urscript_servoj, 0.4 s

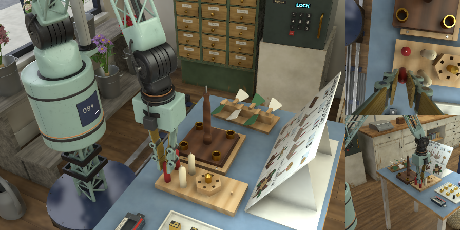R joints 20 37 117 0 26 70, 661 -232 932, 0 0 -100, 100 1 0, 19. Torso joints 157. Camera 1117 -873 1666, -44 68 -58, 86 50 -7
servoj([0.3517, 0.6501, 2.0432, -0.0024, 0.4511, 1.2137])
rq_move(227)
set_torso([0.157])

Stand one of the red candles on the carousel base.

servoj([0.3471, 0.6202, 2.0341, -0.0025, 0.4900, 1.2183])
rq_move(239)
